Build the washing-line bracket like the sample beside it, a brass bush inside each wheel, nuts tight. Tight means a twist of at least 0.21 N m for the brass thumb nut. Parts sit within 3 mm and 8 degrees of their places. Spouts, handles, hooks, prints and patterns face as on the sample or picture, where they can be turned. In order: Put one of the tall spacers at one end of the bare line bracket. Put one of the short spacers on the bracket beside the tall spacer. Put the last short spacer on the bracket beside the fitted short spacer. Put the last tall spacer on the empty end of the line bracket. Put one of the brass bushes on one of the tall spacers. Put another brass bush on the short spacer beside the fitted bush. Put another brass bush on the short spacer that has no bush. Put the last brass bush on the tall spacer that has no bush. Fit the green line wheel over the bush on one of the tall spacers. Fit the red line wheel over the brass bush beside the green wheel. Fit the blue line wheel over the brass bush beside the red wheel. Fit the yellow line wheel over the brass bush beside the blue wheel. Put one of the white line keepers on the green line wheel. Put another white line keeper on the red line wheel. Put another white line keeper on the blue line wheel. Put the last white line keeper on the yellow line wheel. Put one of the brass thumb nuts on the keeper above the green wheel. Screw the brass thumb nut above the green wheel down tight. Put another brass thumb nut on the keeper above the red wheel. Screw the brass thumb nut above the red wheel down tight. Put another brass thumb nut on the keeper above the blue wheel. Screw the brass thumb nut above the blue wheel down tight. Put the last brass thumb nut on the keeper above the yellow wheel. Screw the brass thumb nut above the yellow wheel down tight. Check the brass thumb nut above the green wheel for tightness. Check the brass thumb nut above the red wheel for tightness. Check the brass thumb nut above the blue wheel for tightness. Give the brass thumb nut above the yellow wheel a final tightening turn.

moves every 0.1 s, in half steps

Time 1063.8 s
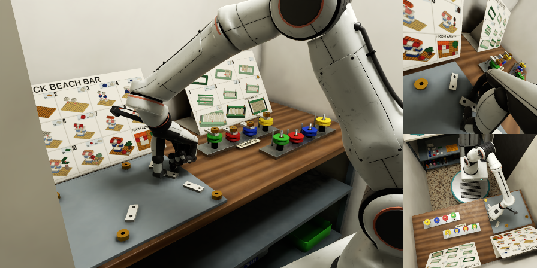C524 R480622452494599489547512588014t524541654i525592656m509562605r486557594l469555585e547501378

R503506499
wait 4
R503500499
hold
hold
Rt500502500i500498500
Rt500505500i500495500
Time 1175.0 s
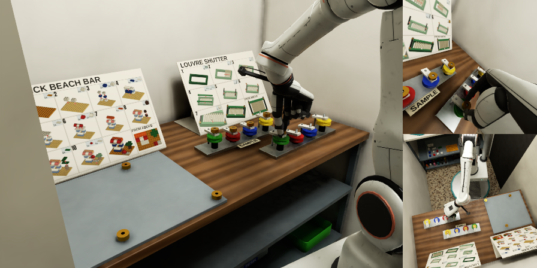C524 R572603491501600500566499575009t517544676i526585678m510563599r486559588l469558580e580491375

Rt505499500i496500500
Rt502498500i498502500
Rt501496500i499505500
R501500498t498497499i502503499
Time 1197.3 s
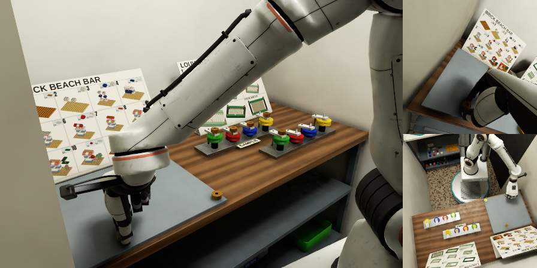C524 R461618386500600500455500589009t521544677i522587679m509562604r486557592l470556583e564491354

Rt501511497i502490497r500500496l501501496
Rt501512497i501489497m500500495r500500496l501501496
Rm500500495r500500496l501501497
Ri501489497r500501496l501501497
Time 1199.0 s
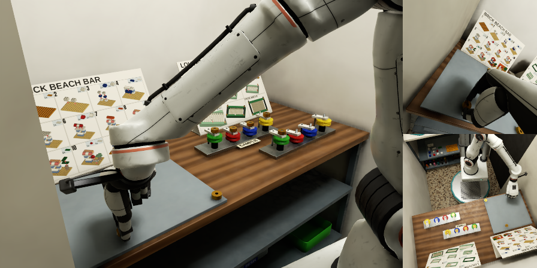C524 R462614386500600500455500589009t521545677i522587678m509564589r486560580l469560572e566490354

R516430513500502500500
R534426532500510500500
R553434549501518498500
R567446562501522498500
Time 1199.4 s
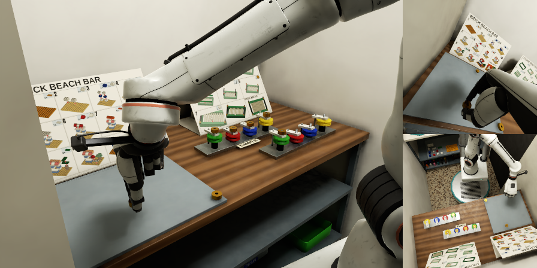C524 R470599394499600500463500593009t521545677i522587678m509564589r486560580l469560572e578488354

R575462569500522500500
R579478573500522500500
R581488574501524498500
R581494574501524498500
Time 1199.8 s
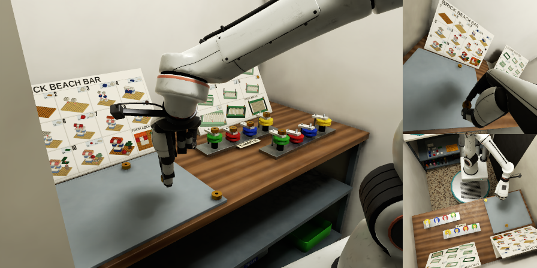C524 R487594409499600499479501598009t521545677i522587678m509564589r486560580l469560572e589488352

R580498576501522498500
R583500575503522497500
R581500574503524497500
R583500575503524499500
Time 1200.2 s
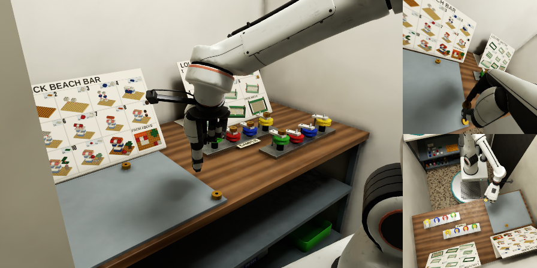C524 R504594426499600499496501600009t521545677i522587678m509564589r486560580l469560572e595488348

R580500576501522498500
R581500574502522496500
R580500576503524497500
R581500574503524497500
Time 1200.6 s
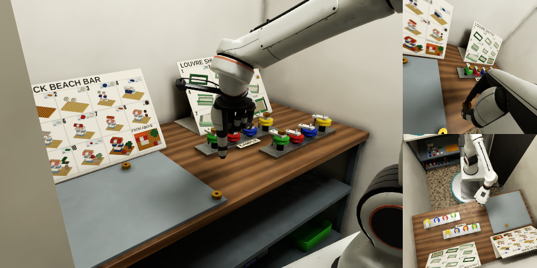C524 R521594442499600499513501599009t521545677i522587678m509564589r486560580l469560572e594489346

R579502573503522497500
R581502574503524499500
R581500574503524499500
R581498574503522497500
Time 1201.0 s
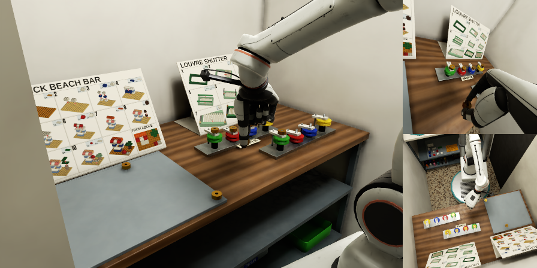C524 R538594458498600499529502596009t521545677i522587678m509564589r486560580l469560572e590488347

R583500575503522497500
R580500576503524497500
R581500574503524497500
R581500574502524496500
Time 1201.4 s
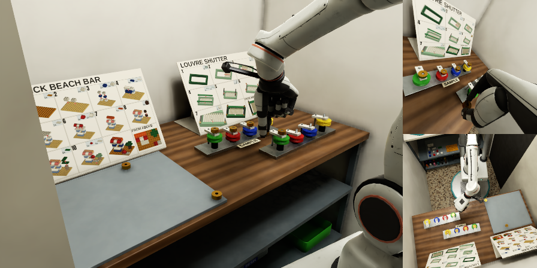C524 R556594474499600499545501589009t521545677i522587678m509564589r486560580l469560572e586488355

R581500574501524498500
R579500573503522499500
R581500574503522497500
R583500575503524497500
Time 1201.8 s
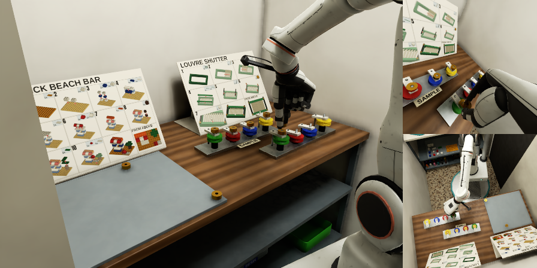C524 R573594490499600499559502581009t521545677i522587678m509564589r486560580l469560572e583489367

R579502573503522497500
R574512567503514497500
R561526555
R540532534503502499500
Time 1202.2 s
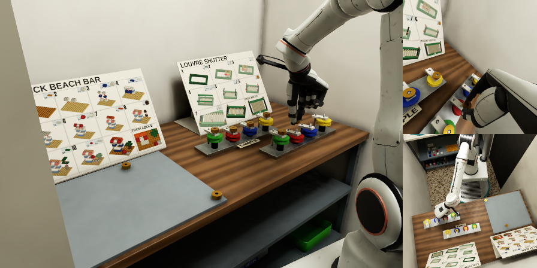C524 R587598503499600499565501576009t521545677i522587678m509564589r486560580l469560572e583492380

R519532517
R505520504
hold
R501500498
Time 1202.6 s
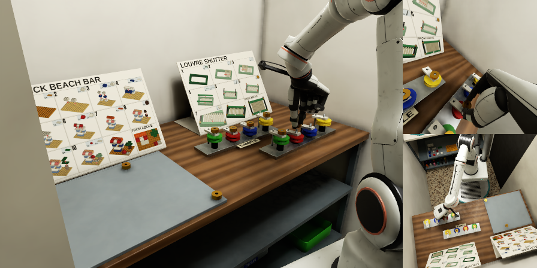C524 R589602505499600500566500575009t521545677i522587678m509564589r486560580l469560572e583493383

hold
hold
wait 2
R499498497
hold
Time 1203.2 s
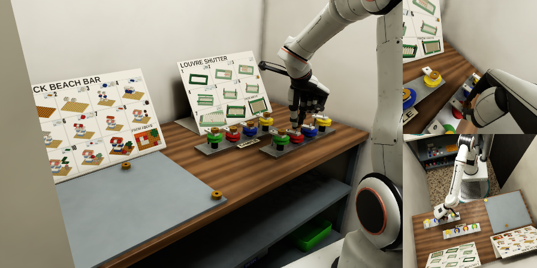C524 R588602505499600500566500575009t521545677i522587678m509564589r486560580l469560572e583493383

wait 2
R499500497
R499504497
R499506497
R499506497
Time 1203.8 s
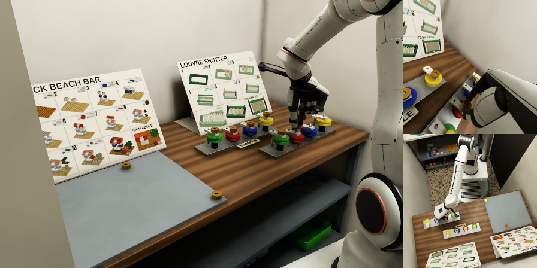C524 R588603504499600500566500575009t521545677i522587678m509564589r486560580l469560572e583494383

R499504497
R501502498
R500502500
R501502498
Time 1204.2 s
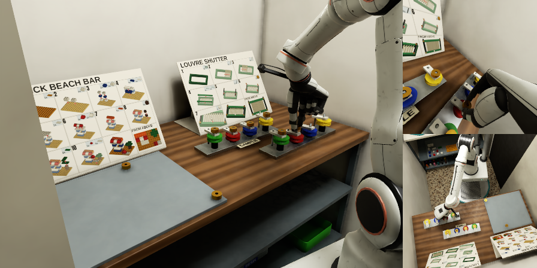C524 R588604504499600500566500575009t521545677i522587678m509564589r486560580l469560572e583494384

R501502498
R501504498
R501506498
R501506498
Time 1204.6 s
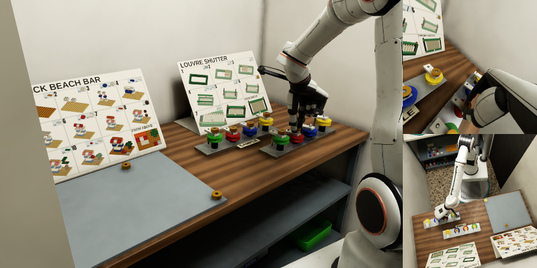C524 R588606504499600500566500575009t521545677i522587678m509564589r486560580l469560572e583494384

R501504498
hold
hold
Rt501506498i501494498m500500502r500500501l500500501
Rt500496500i500504500m500500503r500499503l500499502
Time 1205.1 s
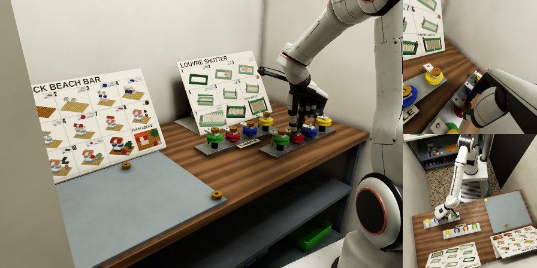C524 R588606504499600500566500575010t521545676i522587678m509564590r486560581l469559573e583494385

Rt498495500i501505500m500499504r500499504l501499503
Rt493497500i507503500m500499504l501499503
Rt486502500i513498500r500500503
Rt483508500i515493500m500500502l500500502
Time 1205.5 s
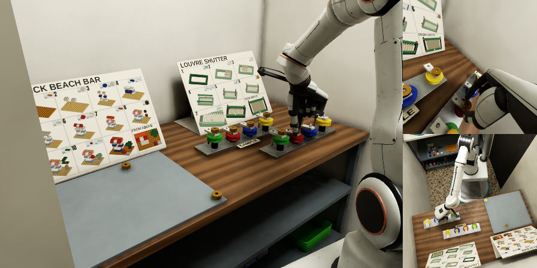C524 R588606504499600500566500575013t511542677i533590678m509563594r486559585l469558576e583494385

Rt488509500i511491500m500500502r500499502
Rt497510500i503491499l501500502
Rt506511499i497490498m500500502r500500502
Rt509511499i494489497
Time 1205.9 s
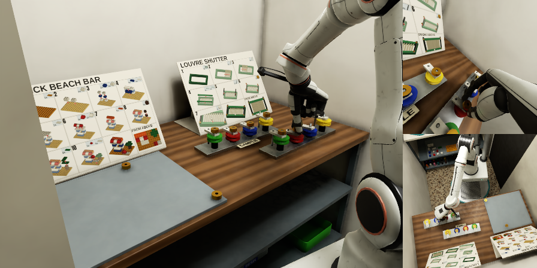C524 R588606504499600500566500575000t505553677i538580678m509563597r486559587l470558579e583494385

Rt509506500i495492498r500500501
Rt510505500i496493498m500500501
Rt510505499i495494497
Rt511506498i494494497r500500501l500500501
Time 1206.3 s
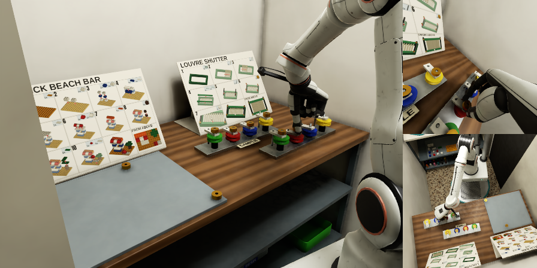C524 R588606504499600500566500575001t507550677i535582679m509563598r486559588l470558579e583494385

Rt512506498i493493497
Rt513507498i493492497
Rt513509497i493492497
Rt512510497i494491497m500500501
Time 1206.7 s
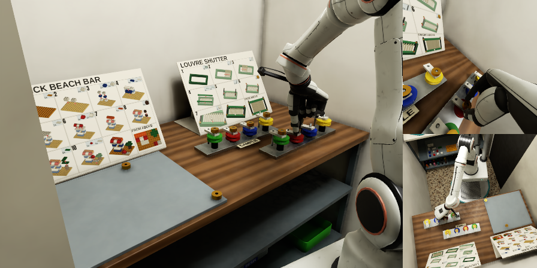C524 R588606504499600501566500575008t516545677i526586679m509563598r486559589l469558580e583494385

Rt511512497
Rt505500499i498501499
Rt502497499i499503499
Rt501496499i500504499
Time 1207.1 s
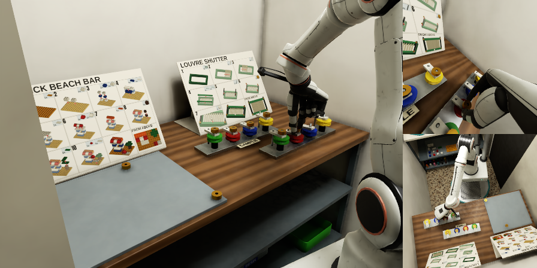C524 R588606504499600500566500575013t521542677i522590678m509563599r486559589l469558580e583494385

Rt496498500i504502500
Rt489501500i511499500
Rt484507500i515494500
Rt485509500i514492500
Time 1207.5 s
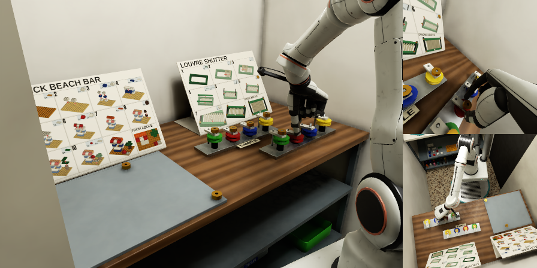C524 R588606504499600500566500575009t507544677i536587678m509563599r486559589l469558580e582494385

Rt493509500i506492500
Rt503510500i499491499
Rt508511499i494489498
Rt510507500
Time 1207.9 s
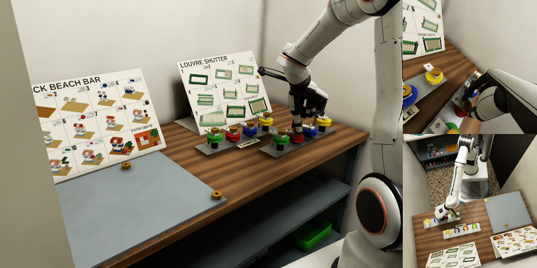C524 R588606504499600500566500575000t505552677i538581679m509563599r486559589l469558580e583494385

Rt510507499i495492497
Rt510506499i495492497
Rt511506498i494493496
R501500498t512506498i493493497
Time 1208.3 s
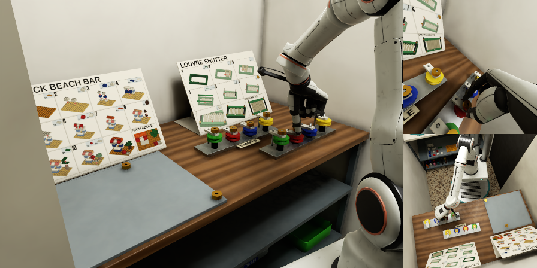C524 R588606504499600500566500575003t508549677i534583679m509563599r486559589l469558580e583494385

Rt513507498i493493497
Rt514509498i493492497
Rt514510497i494491496
Ri495489497
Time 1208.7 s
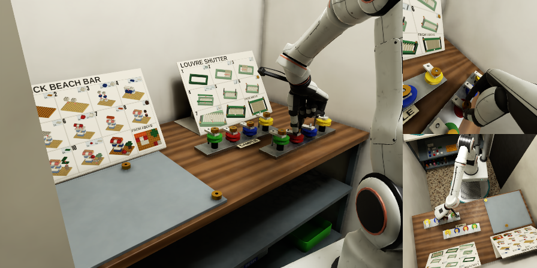C524 R588607504499600500566500575009t518545677i524587679m509563599r486559589l469558580e583494385

Rt505500499i496500499
Rt502498500i499502500
R498498499t501496500i500504500
Rt498497500i502503500
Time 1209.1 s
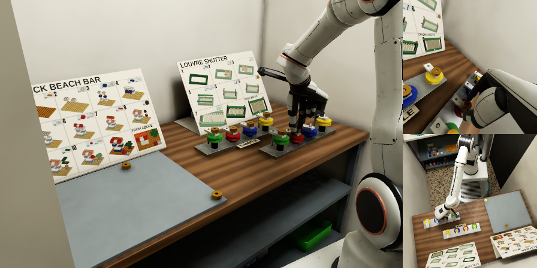C524 R588607504499600500566500575014t521541677i522590679m509563599r486559589l469558580e583494385

Rt491500500i508500500
Rt485505500i514496500
Rt484509500i515492500
Rt490509499i510492499
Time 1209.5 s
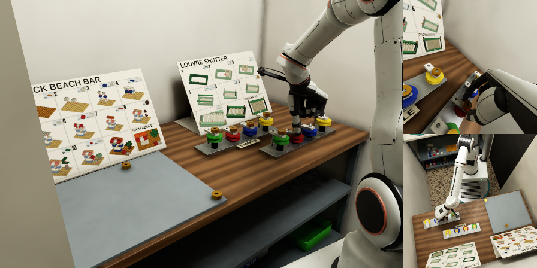C524 R588607504499600500566500575006t504546677i538585679m509563599r486559589l469558580e582494385

Rt499509499i502491499
Rt507510499i496490498
Rt510511499i494489497
Rt510507500i495493498
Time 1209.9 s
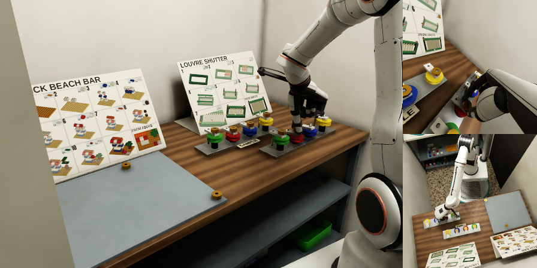C524 R588607504499600500566500575000t505552677i537579678m509563599r486559589l469558580e583494385

Rt510506499
Rt511506499i495494497
Rt511506498i494493497
Rt512507498i493493497
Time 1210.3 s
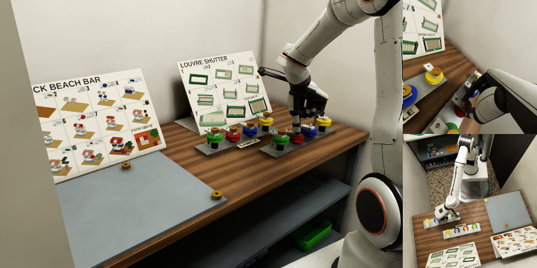C524 R588607504499600500566500575003t510548677i533583679m509563599r486559589l469558580e583494385

Rt512508497i492493496
Rt512509497i493492496
Rt511511497i494490497
Rt509511497i497490497
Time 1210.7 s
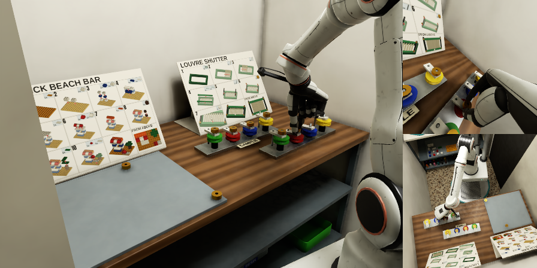C524 R588607504499600500566500575009t519545677i523587679m509563599r486559589l469558580e583494385

Rt504499500i498501500
Rt502496499i500504499
Rt500496500i501504500
Rt494498500i505502500
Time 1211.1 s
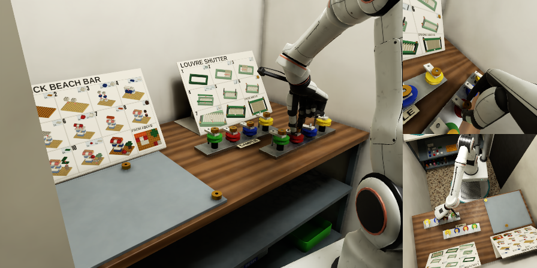C524 R588607504499600500566500575014t521541677i523591678m509563599r486559589l469558580e582494385

Rt487502500i511498500
Rt483507500i515494500
Rt486509500i513492500
Rt495509499i505492499
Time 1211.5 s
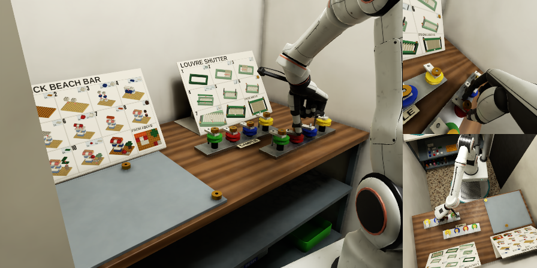C524 R588607504499600500566500575004t502548677i540584679m509563599r486559589l469558580e582494385

Rt505511499i498490498
Rt510511498i494489497
Rt510507500i495492498
Rt510506500i495493498
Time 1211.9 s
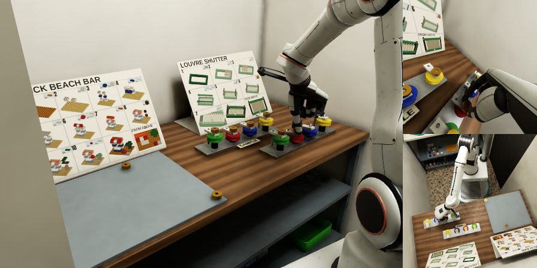C524 R588606504499600500566500575000t505552677i537580678m509563599r486559589l469558580e583494385

Rt510506499
R501500498t511506498i494493497
Rt513506498i494493497
Rt514507498i493493497
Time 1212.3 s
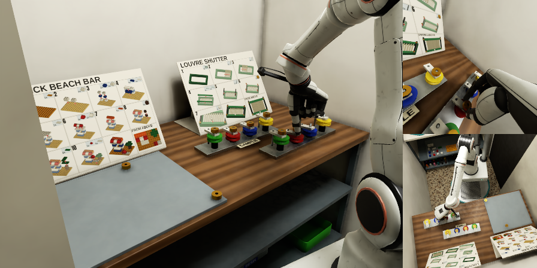C524 R588607505499600501566500575005t509547677i532584679m509563599r486559589l469558580e583494385

Rt514509498i493492497
Rt513510497i493491496
Rt511512497
Rt506500499i497500499
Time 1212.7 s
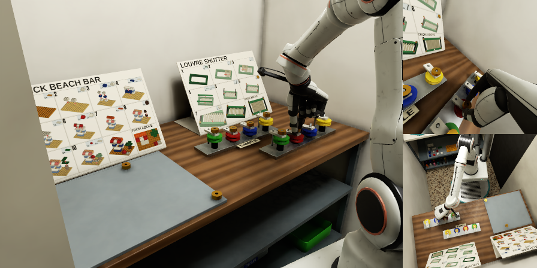C524 R588607504499600500566500575010t519544677i523588679m509563599r486559589l469558580e583494385

Rt503498499i499503500
Rt502497499i500504500
Rt498498500i503502500
Rt490501500i509500500
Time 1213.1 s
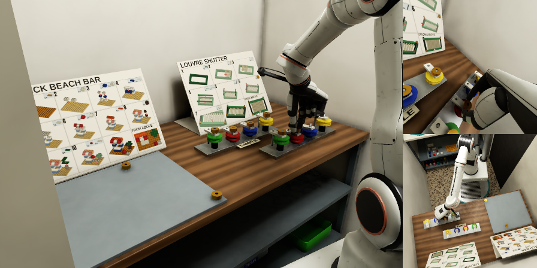C524 R588607504499600500566500575015t519541677i524591679m509563599r486559589l469558580e583494385

Rt484505500i514495500
Rt484509500i514492500
Rt491509500i508491500
Rt501510500i501491499
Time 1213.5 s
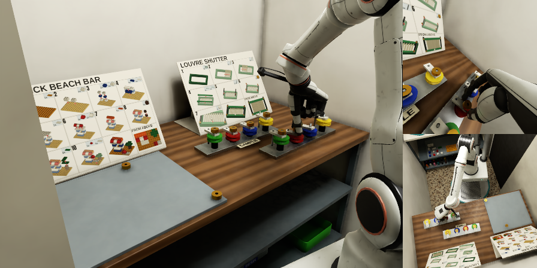C524 R588607504499600500566500575001t502550677i540582679m509563599r486559589l469558580e582494385

Rt508511499i495489497
Rt509511499i494489497
Rt510507499i495492497
Rt511506499i495493497
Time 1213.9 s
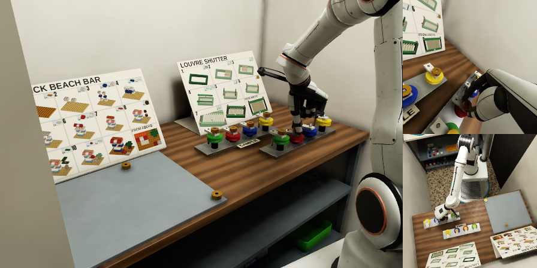C524 R588607504499600500566500575000t505551677i537581679m509563599r486559589l469558580e582494385

Rt512506499i494493497
Rt512507498i493493497
Rt513507497i493492496
Rt512509497i493491496
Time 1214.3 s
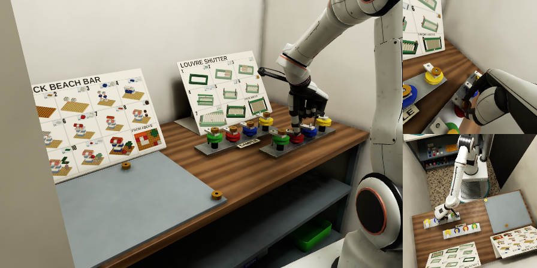C524 R588607504499600500566500575007t513546677i530586679m509563599r486559589l469558580e583494385

Rt512510497i494490496
Rt510511497i495490497
hold
Rt502498500i498502500
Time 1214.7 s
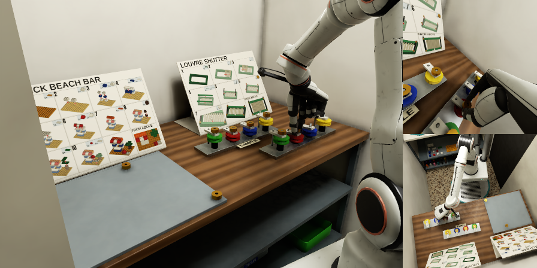C524 R588607504499600500566500575009t521545677i522587679m509563599r486559589l469558580e583494385

Rt501495500i500505500
Rt499496500i501504500
Rt493499500i507502500
R501500498t486503500i513497500
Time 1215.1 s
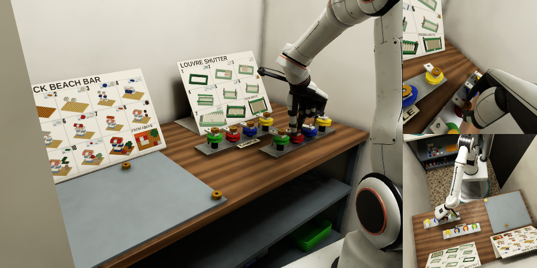C524 R588607504499600500566500575015t516541677i527591679m509563599r486559589l469558580e582494385

Rt484508500i516493500
Rt489509499i511491499
Rt497510499i503491499
Rt505510499i496490498
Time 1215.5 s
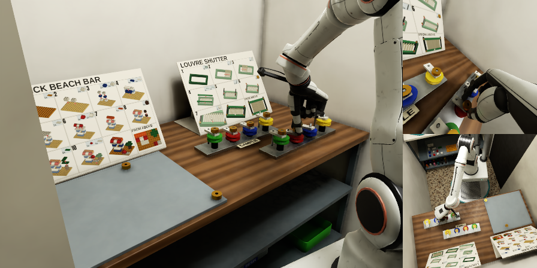C524 R588607504499600500566500575000t503551677i539580678m509563599r486559589l469558580e582494385

Rt509511499i494489498
Rt510507500i495493498
hold
Rt510506499i495494497
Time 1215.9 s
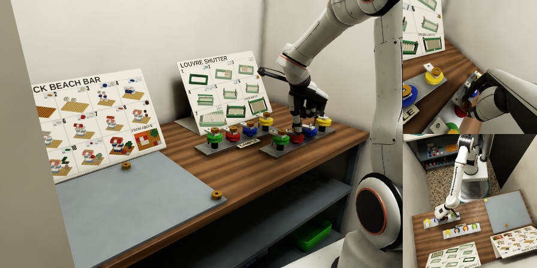C524 R588607504499600500566500575000t506551677i536580679m509563599r486559589l469558580e583494385

Rt511506498i494494497
Rt512506498i493494497
Rt513507497i493493496
Rt513509497i493492497
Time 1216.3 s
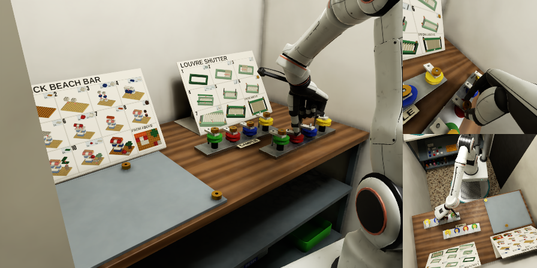C524 R588607504499600500566500575007t513546677i528586679m509563599r486559589l469558580e583494385

Rt512510497i494491497
Rt511512497
Rt505500500i498501500
Rt502497500i499503500
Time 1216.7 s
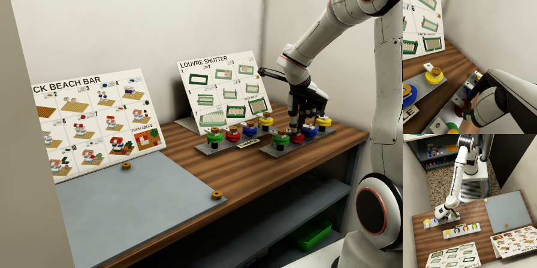C524 R588607504499600500566500575011t520543677i522588679m509563599r486559589l469558580e583494385

Rt501497499i500504499
Rt496498499i504502499
Rt489501500i511499500
Rt484506500i515495500
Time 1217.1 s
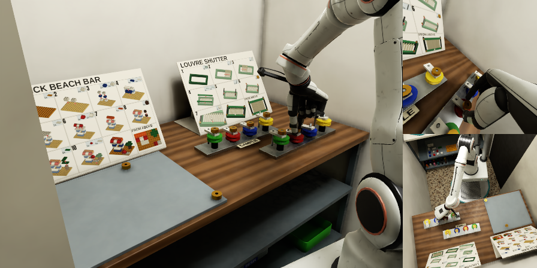C524 R588607504499600500566500575014t513541677i530590678m509563599r486559589l469558580e583494385

Rt485509500i514492500
Rt493509500i506492500
Rt502510499i499491499
Rt508511499i494489498
